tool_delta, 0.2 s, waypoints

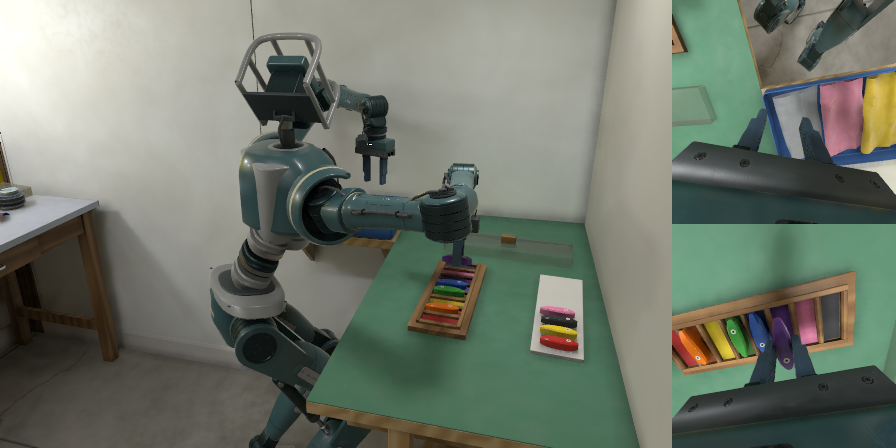R 284 582 1249, -1 100 -1, 36 1 93, 22. L 101 469 1574, 0 100 -1, -76 0 66, 45. Base. Camera 658, -1 36 93, 100 3 0

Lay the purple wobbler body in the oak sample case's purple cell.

R502501516500500500497 B500500500
